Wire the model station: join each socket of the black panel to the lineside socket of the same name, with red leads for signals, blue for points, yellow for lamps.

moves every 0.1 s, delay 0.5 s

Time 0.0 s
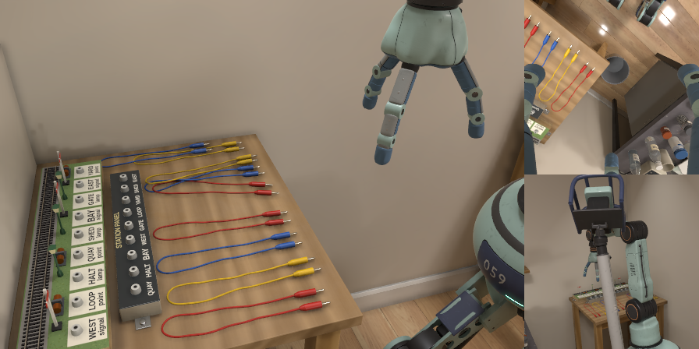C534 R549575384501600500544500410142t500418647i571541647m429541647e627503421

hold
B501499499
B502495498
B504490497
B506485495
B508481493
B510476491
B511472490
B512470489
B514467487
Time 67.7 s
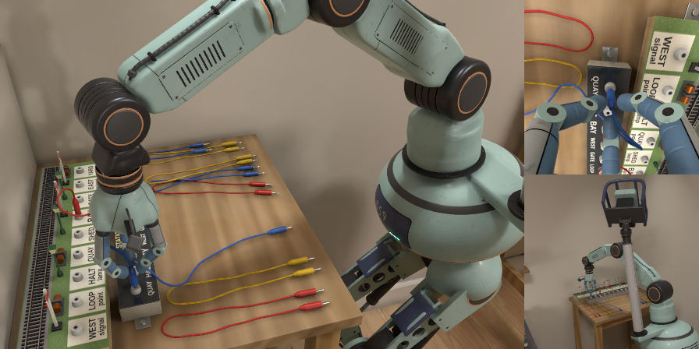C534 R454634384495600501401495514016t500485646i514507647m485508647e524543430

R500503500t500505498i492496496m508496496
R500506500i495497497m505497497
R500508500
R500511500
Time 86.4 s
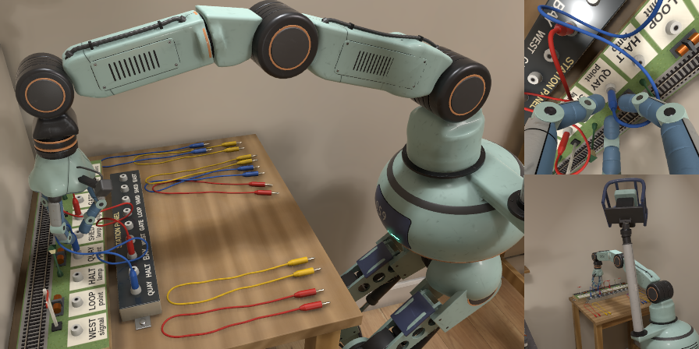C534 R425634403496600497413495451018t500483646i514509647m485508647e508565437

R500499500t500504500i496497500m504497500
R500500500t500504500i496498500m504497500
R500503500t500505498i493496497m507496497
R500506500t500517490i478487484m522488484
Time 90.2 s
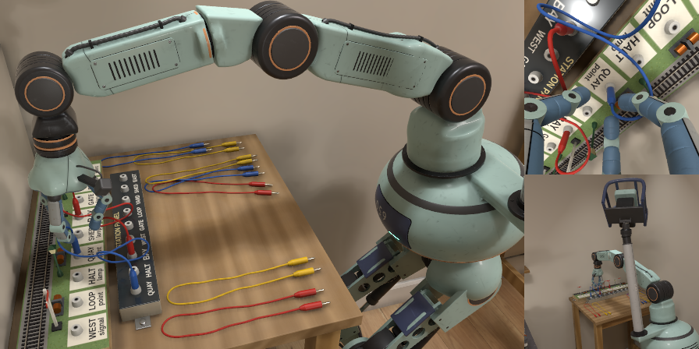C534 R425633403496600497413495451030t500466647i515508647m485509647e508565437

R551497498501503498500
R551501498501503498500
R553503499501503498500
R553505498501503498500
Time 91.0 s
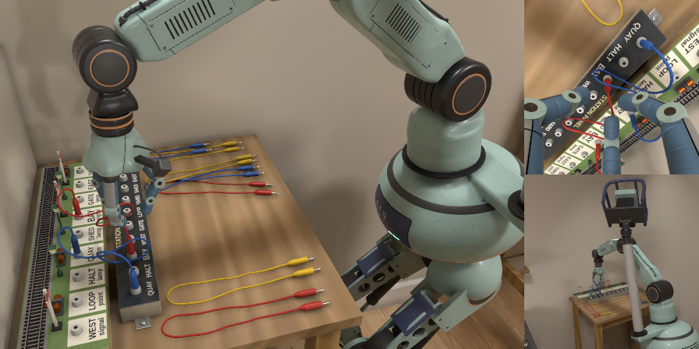C534 R451624402496600498412496453030t500466647i515508647m485509647e527534440

R549514497501503497500
R549515497501503497500
R549516498500503498500
R547514498500503498500
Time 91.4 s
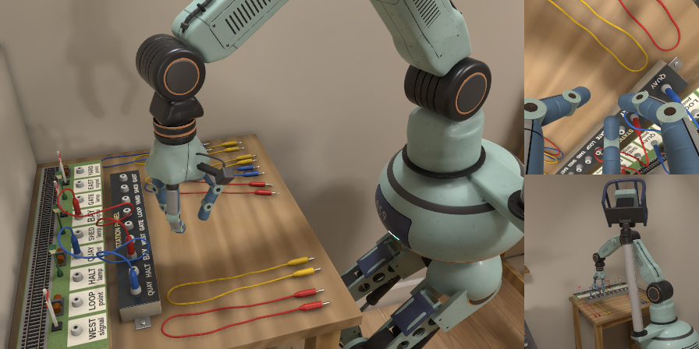C534 R471626402498600500410498457030t500466647i515508647m485509647e539523443

R545513498501502498500
R537512498501502498500
R529509498500502498500
R517505499
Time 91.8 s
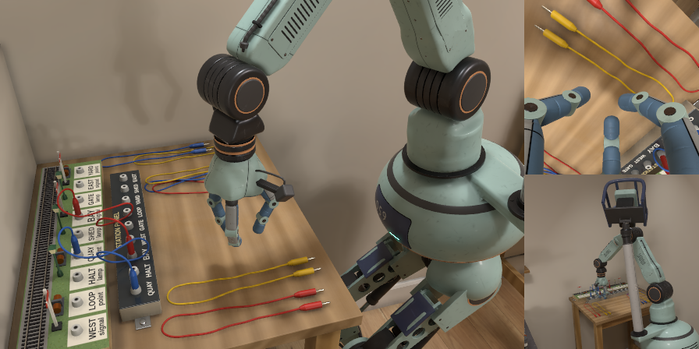C534 R496633401501600501408501462030t500466647i515508647m485509647e548517444

hold
hold
hold
R500509501500501500500
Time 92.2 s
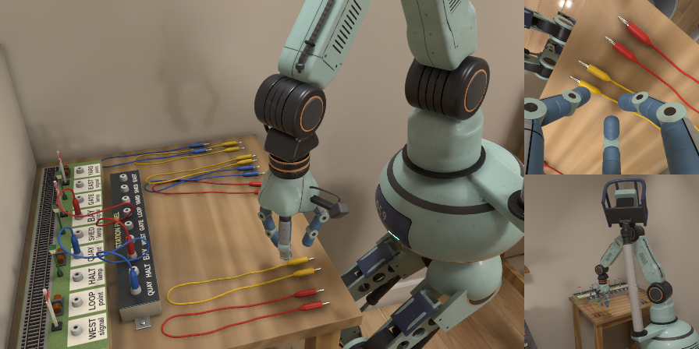C534 R515639400503600502406503465030t500466647i515508647m485509647e554514444

R501518501500502500500
R500520501500502500500
R500518501
R500514501500501500500
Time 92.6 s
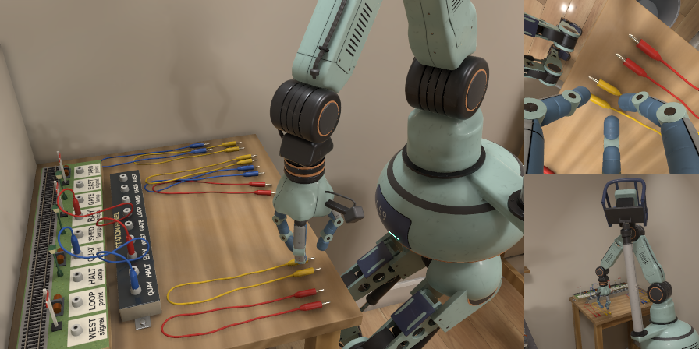C534 R520640400504600501406504466030t500466647i515508647m485509647e555513444

R500510501
R500508500
R500506500
R500504500
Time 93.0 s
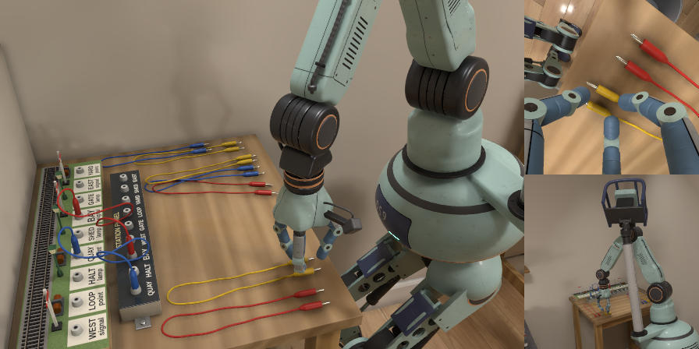C534 R520646401504600501405504468030t500466647i515508647m485509647e552516441

R500502500
Rt500500499
R500501500
hold
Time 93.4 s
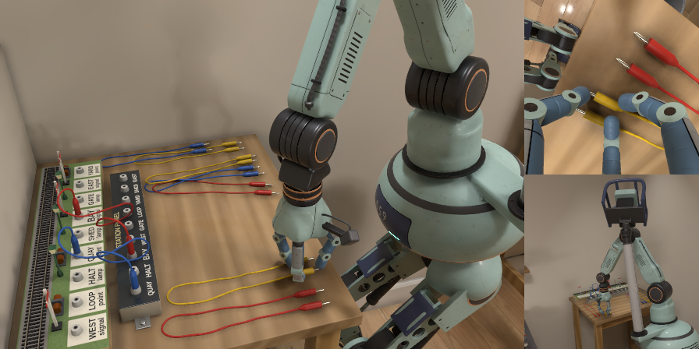C534 R520651401504600501405504469030t500466647i515508647m485509647e549518439

Rt500501500
Rt500502500
Ri499500500m501499500
Rt500501501
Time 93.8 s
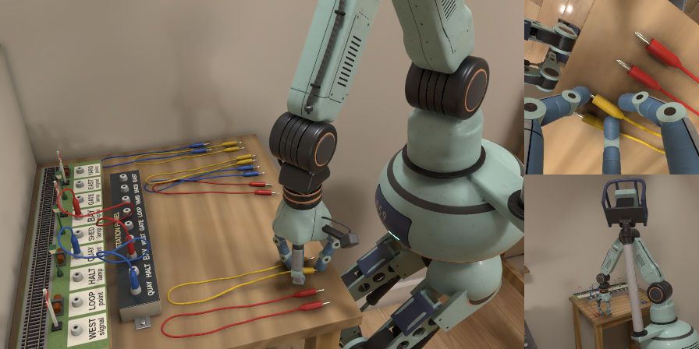C534 R520652401504600501405504469030t500466647i515508647m485509647e548518438

hold
Ri499499500m501499500
Ri499499500m501499500
Rt500499500
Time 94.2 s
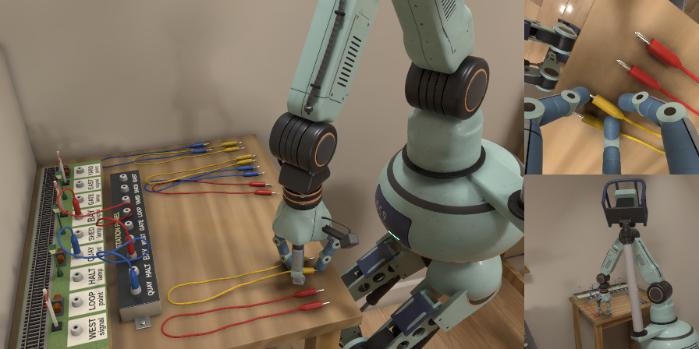C534 R520652401504600501405504469030t500466646i515508647m485509647e548518438

Rt500498499i499500500m501500500
Ri499500500m501500500
hold
Ri499499500m501499500
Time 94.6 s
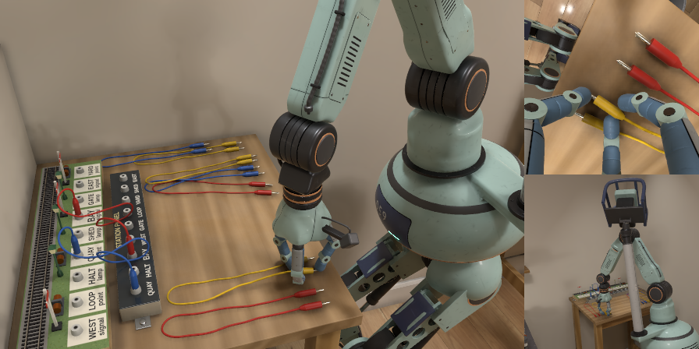C534 R520652401504600501405504469028t500467647i514508647m486508647e548518438

Rt500500501
Rt500501501i499500500m501500500
Ri498500500m502500500
R500501500501500497500
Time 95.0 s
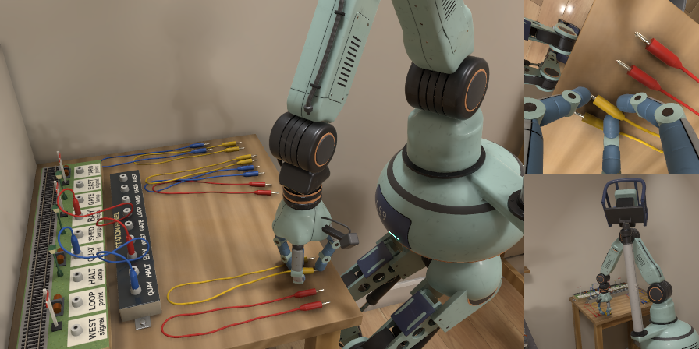C534 R520652401504600501405504469027t500466646i513507647m487507646e548518438

R498500500503500490500t500501500
R497500499505500484500i499500500
R498500499506500481500m501500500
R498500499506500481500
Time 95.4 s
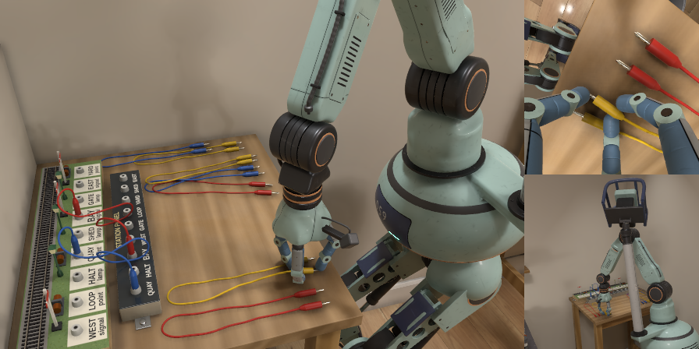C534 R520652401504600501405504469026t500466647i513507647m487507647e548518438

R498501499505500481500t500499500
R498501500506500481500
R498501500506500481500
R498502500506500481500
